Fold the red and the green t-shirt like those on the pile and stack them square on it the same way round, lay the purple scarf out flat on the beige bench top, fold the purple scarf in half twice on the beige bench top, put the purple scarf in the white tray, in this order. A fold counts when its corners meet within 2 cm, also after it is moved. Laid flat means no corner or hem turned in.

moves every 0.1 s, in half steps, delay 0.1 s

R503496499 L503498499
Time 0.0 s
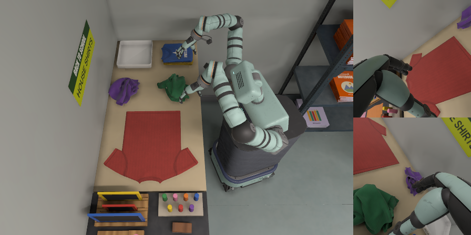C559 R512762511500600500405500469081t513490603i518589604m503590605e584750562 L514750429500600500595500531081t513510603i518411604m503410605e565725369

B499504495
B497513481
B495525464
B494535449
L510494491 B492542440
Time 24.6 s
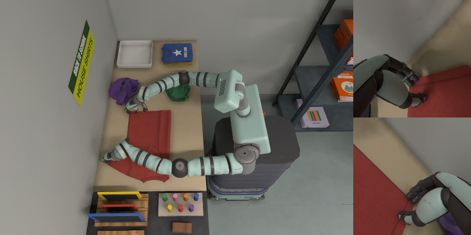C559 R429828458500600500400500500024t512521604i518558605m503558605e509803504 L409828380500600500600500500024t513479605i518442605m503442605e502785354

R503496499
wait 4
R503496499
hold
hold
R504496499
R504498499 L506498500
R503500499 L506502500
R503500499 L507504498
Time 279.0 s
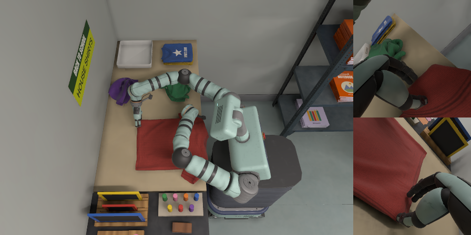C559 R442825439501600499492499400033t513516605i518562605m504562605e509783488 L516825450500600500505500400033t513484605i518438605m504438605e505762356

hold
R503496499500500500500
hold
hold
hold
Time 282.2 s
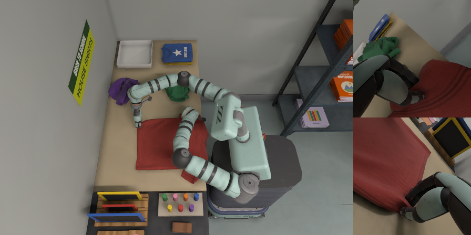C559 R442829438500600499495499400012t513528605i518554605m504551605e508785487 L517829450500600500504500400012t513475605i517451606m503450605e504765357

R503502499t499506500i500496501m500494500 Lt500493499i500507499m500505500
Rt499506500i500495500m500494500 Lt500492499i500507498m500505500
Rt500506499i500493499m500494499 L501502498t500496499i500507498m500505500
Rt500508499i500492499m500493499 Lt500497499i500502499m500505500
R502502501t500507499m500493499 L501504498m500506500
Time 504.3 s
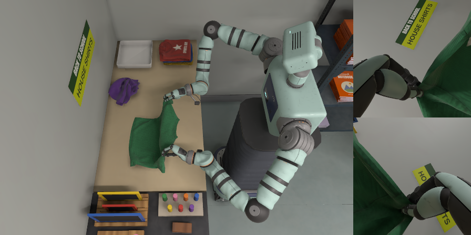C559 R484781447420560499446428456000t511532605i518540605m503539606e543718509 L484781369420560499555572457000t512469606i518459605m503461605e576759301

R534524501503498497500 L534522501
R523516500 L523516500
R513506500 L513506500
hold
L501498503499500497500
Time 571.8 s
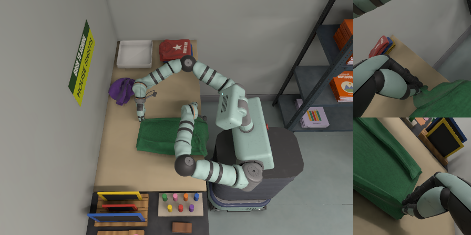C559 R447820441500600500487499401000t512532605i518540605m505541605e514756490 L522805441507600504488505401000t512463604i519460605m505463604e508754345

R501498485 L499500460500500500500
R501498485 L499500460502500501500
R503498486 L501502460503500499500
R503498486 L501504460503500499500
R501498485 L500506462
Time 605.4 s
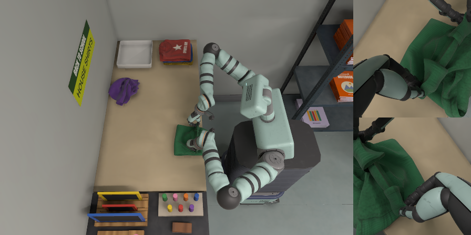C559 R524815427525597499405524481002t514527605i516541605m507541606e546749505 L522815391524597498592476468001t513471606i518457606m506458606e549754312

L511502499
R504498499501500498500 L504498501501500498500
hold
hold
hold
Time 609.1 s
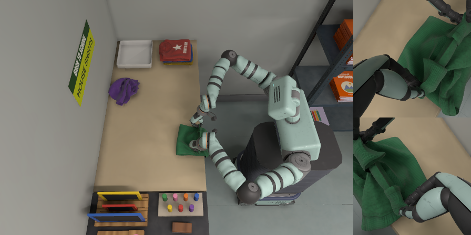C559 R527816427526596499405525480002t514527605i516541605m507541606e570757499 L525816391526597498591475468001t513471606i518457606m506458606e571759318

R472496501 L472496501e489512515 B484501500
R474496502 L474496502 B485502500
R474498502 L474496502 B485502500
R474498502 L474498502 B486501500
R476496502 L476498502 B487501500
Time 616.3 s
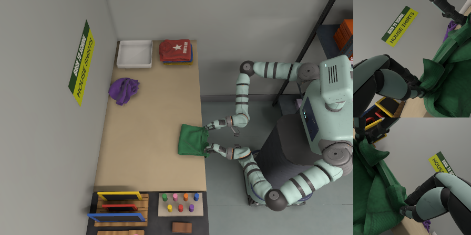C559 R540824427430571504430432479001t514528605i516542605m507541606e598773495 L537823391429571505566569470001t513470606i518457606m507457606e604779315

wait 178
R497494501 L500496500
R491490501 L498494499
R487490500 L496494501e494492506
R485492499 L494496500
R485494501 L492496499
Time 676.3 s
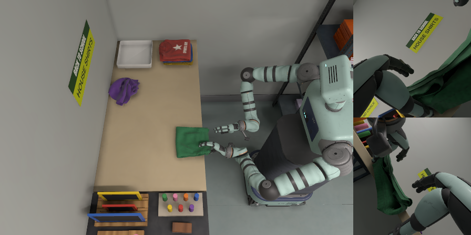C559 R559832426415553499449418472081t512490603i518589604m503589605e601784493 L534823394411545500545588482069t513500604i517421605m503416605e601785328

L507502498498500499500t500495500i500505500m500505500
L506502500498500499500t500494500i501505500m500505500
L506502500499502497500i501505500m500505500
L505502498497502497500t500495500i500505500m500505500
L505502498t500496500i500505500m500505500
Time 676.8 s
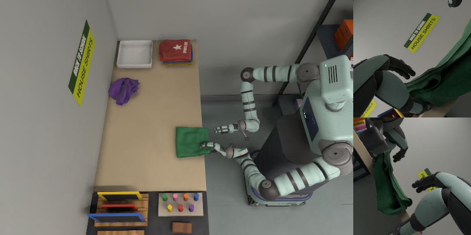C559 R559832426415553499449418472081t512490603i518589604m503589605e601784493 L535824393412547500546586480053t513492604i518428605m503424605e601784327

L506502500499500497500t500496500i500505500m500505500
L506502500t500496500i500505500m500505500
L505500498499502497500t500496500i500505500m500505500
L505502498t500496500i500505500m500505500
L505502498498500499500i500505500m500505500
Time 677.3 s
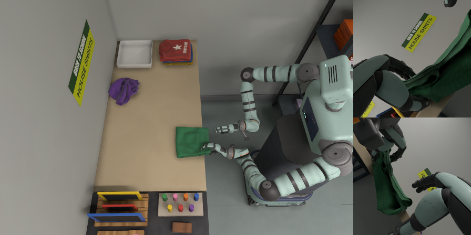C559 R559832426415553499449418472081t512490603i518589604m503589605e601784493 L536825393413549500548585478041t513486604i518436605m503431605e601784326

L506502500496500499500t500496500i500505500m500505500
L506502500497502497500i500505500m500505500
L505502498t500496500i500505500m500505500
L505502498499500497500t500496500i500505500m500505500
L507502498t500496500i500505500m500505500
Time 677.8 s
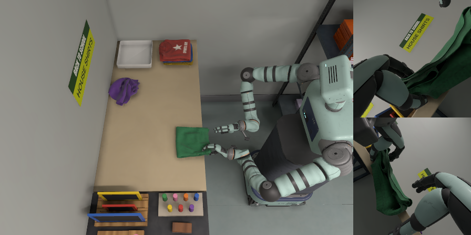C559 R559832426415553499449418472081t512490603i518589604m503589605e601784493 L537827393414551500549584476029t513482605i518443605m504438605e601784326

L507502498499502497500t500496500i500505500m500505500
L505502498t500495500i500506500m500505500
L504500499496500499500i500506500m500505500
L504502499496500499500t500495500i500506500m500505500
L505502498499502497500t499495500i500507500m500505500
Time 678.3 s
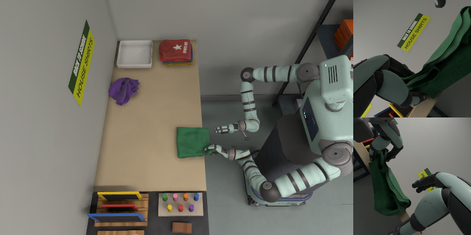C559 R559832426415553499449418472081t512490603i518589604m503589605e601784493 L538828392415552499551582474017t513477605i518449606m504446605e601784325

Lt499494500i500508499m500505500
Lt500494500i500509499m500506500
L502498501t500492499i500505498m500506499
Lt500496499m500506499
Lm500507499
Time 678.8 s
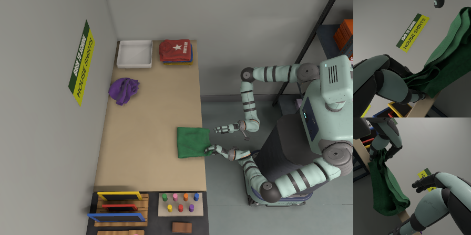C559 R559832426415553499449418472081t512490603i518589604m503589605e601784493 L538829392415553500551582473010t513474606i519451607m503452606e601783325

hold
Li499504499m500507499
Lt500494499m500503499
Lt500485496i499510497m500505497
Lt502476491i498516493m501508495
Lt502471488i498520491m501511494
hold
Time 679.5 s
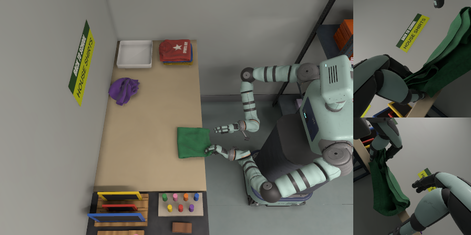C559 R559832426415553499449418472081t512490603i518589604m503589605e601784493 L538829392415553500551582473007t513473605i518452606m503454606e601783325

hold
hold
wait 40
R496498499499500502500
R490500499496502505500
R484500497496502507500 L503500499498500499500
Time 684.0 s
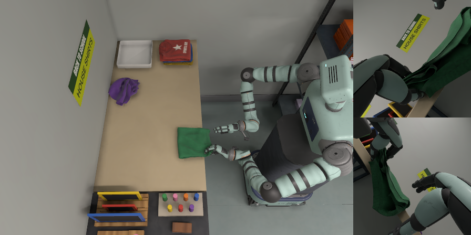C559 R557832425414551499451417474081t512490603i518589604m503589605e601785492 L538829392415553500551582473005t513472605i518453606m502454606e601783325

R480502495496502507500
R479502495496502507500
R479502495496502507500
R478502497496504507500 L502498501498502499500e494492506
R478502497495504509500e506520489
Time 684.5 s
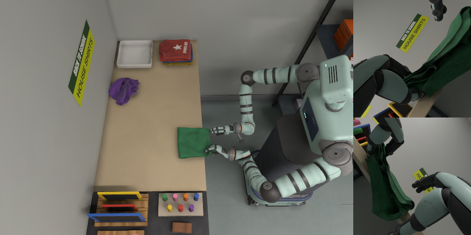C559 R551834424411546499456413479081t512490603i518589604m503589605e602788489 L538829392415553499551581472005t513472605i518453606m502454606e601783325

R478502497495502509500e510522491
R480502497495502509500e508520488
R480502495495502509500e507520485 L502500501498502499500
R479504495495502509500e508522484 L503500499496502499500
R478504497493502508500e508522482
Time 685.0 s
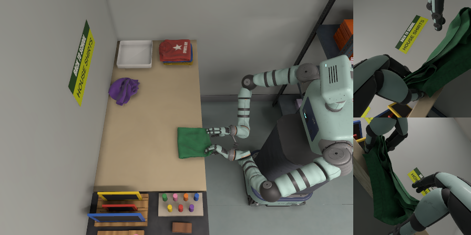C559 R545835423408539499462409483081t512490603i518589604m503589605e604793486 L538829392415553500551581470005t513472605i518453606m502454606e600782325

R479504499493502508500e508522482 L502500501498502499500
R480502497495502509500e508520482 L502500501496502501500
R480500497495502509500e506518481
R475498498 L502500501498502499500
R473498499 L502500501496504499500
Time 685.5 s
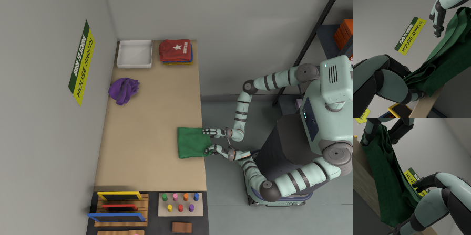C559 R537836422405531499469405489081t512490603i518589604m503589605e606799481 L538829392415553499550580468005t513472605i518453606m502454606e600781325

R475494500
R479494499 L502500501496502499500
R492488497502500501500 L502500501494502500500
R505482498 L502500501494504500500
R511480498504500499500 L502498501494504500500
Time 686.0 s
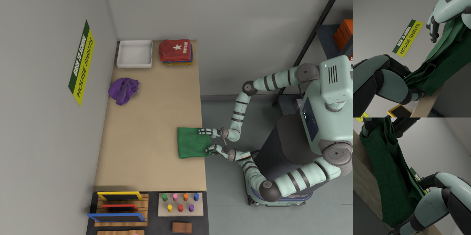C559 R533834422405531500470405489081t512490603i518589604m503589605e605798479 L538829392415552499549579463005t513472605i518453606m502455606e600780325

R518482498506498500500 L503500499494504498500
R522484499 L503500499494504498500
R522482499504498499500 L500500500494504500500
R522480497506498500500 L500500500
R518480498508498501500e493482508 L502500501496502499500
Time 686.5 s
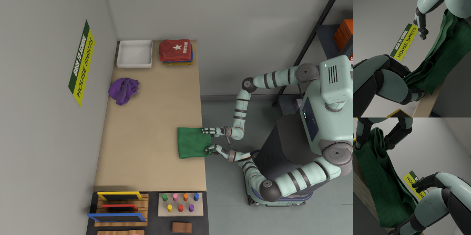C559 R538830421405531500469406484081t512490603i518589604m503589605e604795483 L538829392415552500548577458005t514472605i518453606m502455606e599778325

R513478498508498501500 L503500499494502498500
R509476499508498501500 L501500498496502499500
R507474498508496501500 L502500501496502499500
R503474497508496501500 L502500501496502499500
R498478499506498500500 L501500498498502499500
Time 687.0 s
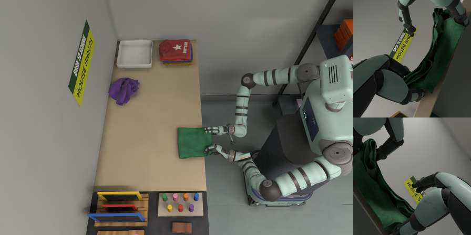C559 R541824421405531499470408476081t512490603i518589604m503589605e602790487 L538829392415553499547575454005t514472605i518453606m502455606e599776325

R492484499503498497500
R483488501501500496500 L502500501
R477490500501500496500
R478492501e488482492
R482494502501500498500
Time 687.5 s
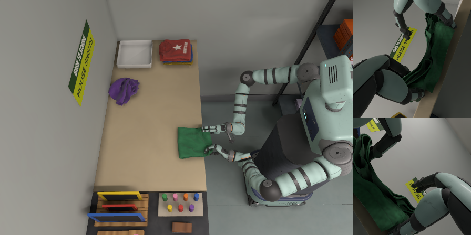C559 R536821421406534499468409473081t512490603i518589604m503589605e599785487 L538829392415553500547575454005t514472605i518453606m502455606e599776324

hold
hold
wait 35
Rt500502501i500498501m500499500
R502500501501500498500t500510501i500491501m500495500
R504502501501500496500i500492501
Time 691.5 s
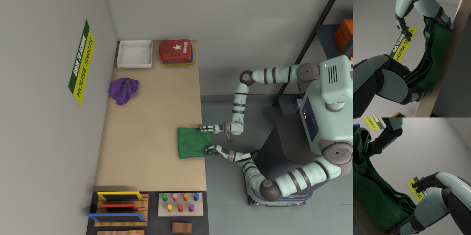C559 R535821421406534500467410473081t512490603i518589604m503589605e599784487 L538829392415553500547575454005t514472605i518453606m502455606e599776324

R503502503t500508501i500494500m500495500
R503502503499500496500t500506500i500495500m500495500
R503502503t500506500i500495500m500495500
R506502502499500496500i500494500m500495500
R506502502499500496500t500505500i500495500m500495500
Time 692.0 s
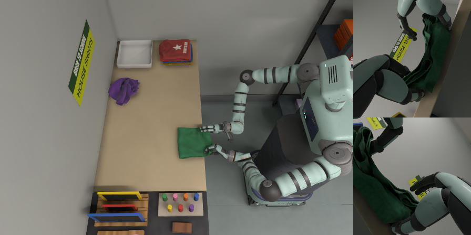C559 R535822422407537500464411472066t512502604i518578605m503582605e599784488 L538829392415553500547575454005t514472605i518453606m502455606e599776324

R503502503499500496500t500506500i500495500m500495500
R503502503501500496500i500494500m500495500
R504502501501500496500t500505500i500495500m500495500
R504502501499500496500t500504500i500495500m500495500
R503502503499500496500t500504500i500495500m500495500
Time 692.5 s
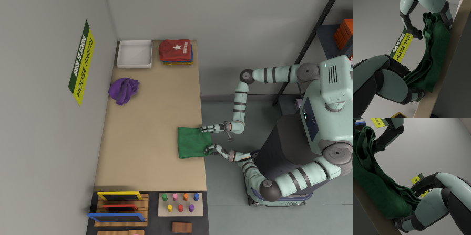C559 R536824422409541500460413472051t512509604i518570605m503574605e599783489 L538829392415553500547575454005t514472605i518453606m502455606e599776324

R505502504501500496500t500504500i500495500m500495500
R505502504501500496500t500504500i500495500m500495500
R503502503499500496500t500504500i500495500m500495500
R503502503499500496500t500504500i500495500m500495500
R504502501499500496500t500504500i500495500m500495500
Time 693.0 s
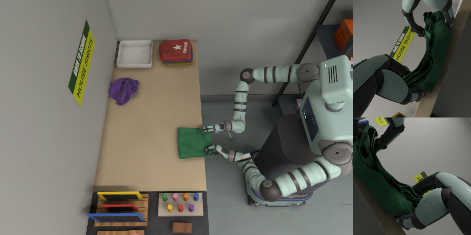C559 R537826423411545500456414472037t512515604i518562605m504566605e599783490 L538829392415553500547575454005t514472605i518453606m502455606e599776324

R504502501499500496500t500504500i500495500m500495500
R503502503t500504500i500495500m500495500
R503502503501500496500t500504500i500495500m500495500
R506502502499500496500t500504500i500495500m500495500
R506502502499500496500t500504500i500495500m500495500
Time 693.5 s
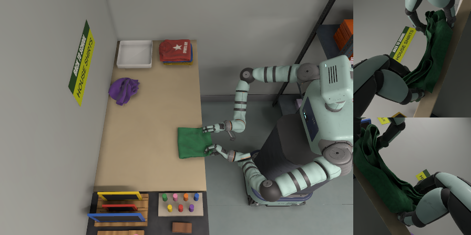C559 R537827424412548500454416472026t512519604i518556605m504560605e600783491 L538829392415553500547575454005t514472605i518453606m502455606e599776324

R503502503501500496500t500504500i500495500m500495500
R503502503501500496500t500505500i500495500m500495500
R503502503499500496500i500494500m500495500
R503502503499500496500t500505500i500494500m500495500
Rt500505500i500493500m500495500
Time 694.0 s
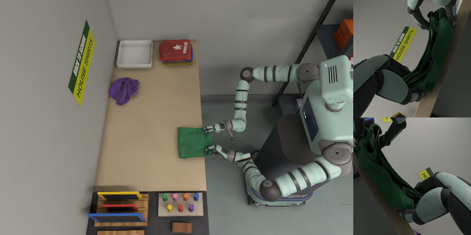C559 R538829425415552500450418472013t513525605i518549606m504552605e600782492 L538829392415553500547575454005t514472605i518453606m502455606e599776324

Rt500506500i500492499m500495500
Rt500507500i499491498m500495500
Rt500508500i499495499m500494500
Rt500504499m500494500
Rm500494500
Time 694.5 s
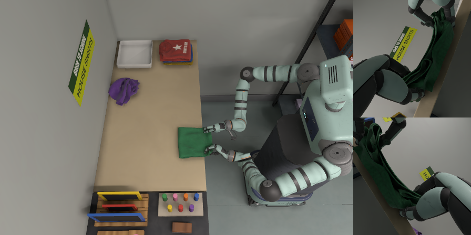C559 R538829425415553500449418472007t512527606i518546607m504546606e600782492 L538829392415553500547575454005t514472605i518453606m502455606e599776324

Rm500493499
Rt501514497i499492497m500497498
Rt502524493i499486495m500495496
Rt503532487i498481491m501493494
Rt503532486i497481490m501491494
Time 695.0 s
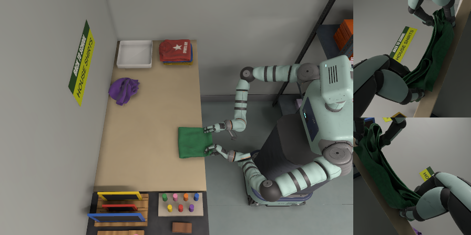C559 R538829425415553500449418472005t512526606i519544606m503544606e600782492 L538829392415553500547575454005t514472605i518453606m502455606e599776324

Rt503532486i495481491m501490495
hold
hold
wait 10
R496484501499500496500e492478497 L494484498499500496500
R488468498499500489500 L489468496501500490500
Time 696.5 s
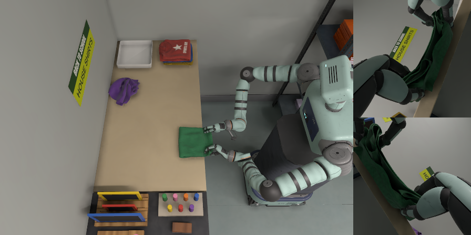C559 R538828425415553500449419472002t512528606i519543606m503544606e599780492 L538828392415553499547575454005t514472605i518453606m502455606e598775324

R481454494500500487500 L482454496503498486500e491448495
R479444493499502485500 L477444494503498484500e489438494
R477440494499502483500 L475440494501498484500e494436492
R475442494500500481500 L475442494502498482500e496438494
R473442493498500480500 L473444493503498480500e499436497
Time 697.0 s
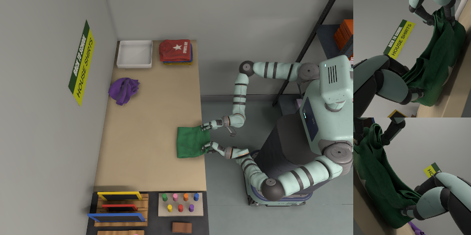C559 R533818423423563500439425473002t512529606i519543606m503544606e596769493 L533818391423563499557569456005t514472605i518453606m502455606e597762322

R470446494499500478500 L473448493501498477500e500436500
R468446493501500477500 L471446492501498479500e501436504
R470448494501500477500 L471448492501498479500
R471446492501500479500 L471446492501498477500
R473446493499500478500 L473446493501498477500
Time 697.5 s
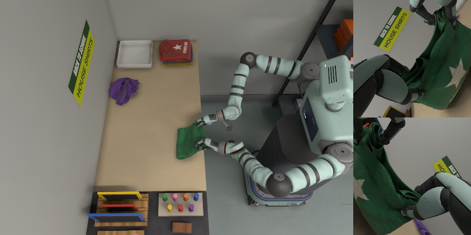C559 R524802421439579500424441473002t512528606i519543606m503544606e594749491 L524803389439579499572555458005t514472605i518453606m502455606e598741322

R477448494499502478500e501444479 L477446492501498479500
R481448494501502479500 L481446494501498479500
R483446494501500479500 L484448492501496477500
R485450495500500477500 L484452492501496477500e509438543
R484448497500502477500 L485450495501498479500
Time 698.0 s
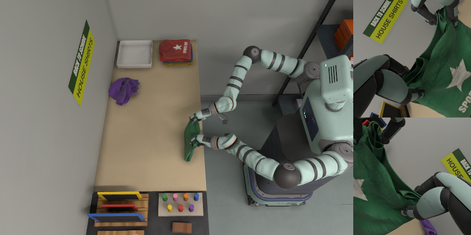C559 R518790419454589500414456474002t512528606i519543606m503544606e595737487 L519791387455589500582541460005t514472605i518454606m502455606e600727326

R485448495499502478500 L487446494499498478500e511446548
R489446494500502481500 L490442492501496479500e511456542
R495446496500502481500 L493444496502496482500e505480523
R497442497499500483500 L495444496499498483500e497504501
R498442495501500485500 L499444496499500485500t502473488
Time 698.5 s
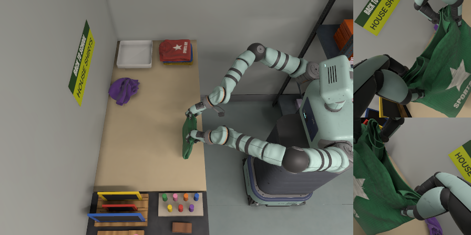C559 R515775418475597500406476475002t512528606i519542606m503544606e597726479 L515775385474597500590524463005t513472605i518454606m502455606e604714335

R498442495500500487500 L501444496501500485500
R499438496500500487500 L501442496501498485500
R501438496500500487500 L501438496500498487500
R501440498499500489500 L501438498499498489500i498518492
R501450498501500492500 L501450498501498492500
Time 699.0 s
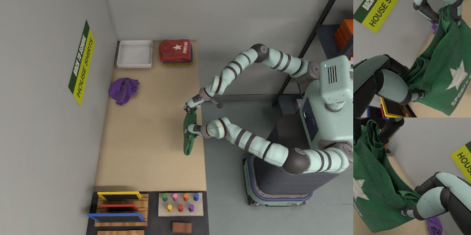C559 R514761417486599500404487475002t511528606i519542606m503544606e597723474 L514761384486599500592513464005t513472605i518454606m502455606e604714334

R502464501500500494500 L503464499500500494500
R502480501 L503480499t502472488
hold
R504498501
hold
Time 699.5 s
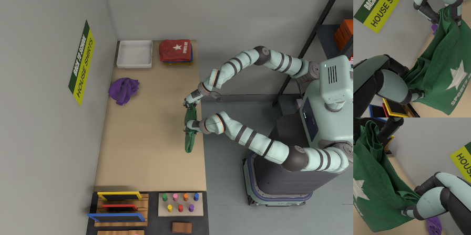C559 R514753416491600500404491475002t512528606i519542606m503544606e597722470 L514753383491600500593508464005t513473605i518455606m502456606e603714336

hold
hold
hold
hold
hold
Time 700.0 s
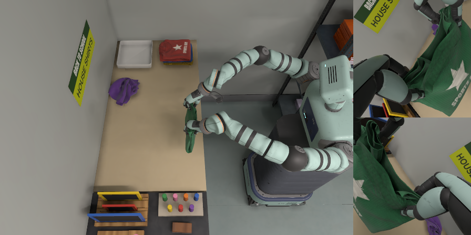C559 R514753416491600500404491475002t512528606i519542606m503544606e597722470 L514753383491600500593508464005t513473605i518455606m502456606e603714336

hold
hold
hold
hold
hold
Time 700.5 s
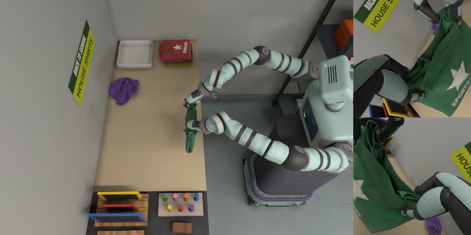C559 R514753416491600500404491475002t512528606i519542606m503544606e597722470 L514753383491600500593508464005t513473605i518455606m502456606e603714336

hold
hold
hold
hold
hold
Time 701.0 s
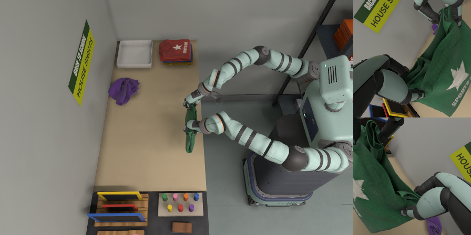C559 R514753416491600500404491475002t512529606i519542606m503544606e597722470 L514753383491600500593508464005t513473605i518455606m502456606e603714336

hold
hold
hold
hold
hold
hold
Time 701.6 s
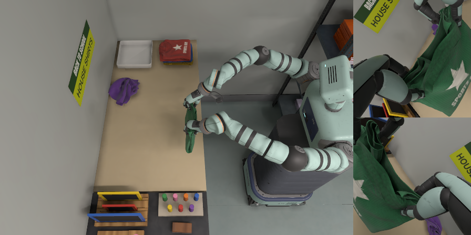C559 R514753416491600500404491475002t512529606i519542606m503544606e597722470 L514753383491600500593508464005t513473605i518455606m502456606e603714336

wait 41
B502499498
B508496494
L501498503501500498500 B516491487
B524486480
B532481474
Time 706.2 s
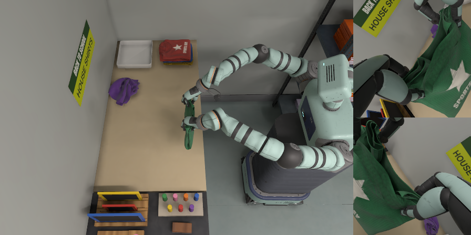C559 R508753426491600501403491478002t512529606i519542606m503544606e593722476 L507753393492600501592508461005t513473605i518455606m502456606e593715344

B539477468
B545474463
B549472459
B552469457
B555467455
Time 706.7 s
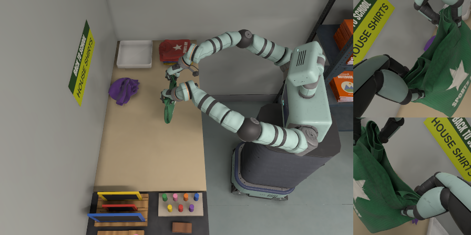C559 R487753468491600502401491493002t511529606i519542606m503544606e579722505 L482753435492600502585508448005t514473605i518455606m502456606e561715374

B556467454
B555467453
B553468455
B550470458
R510492497500500500500 B547472462
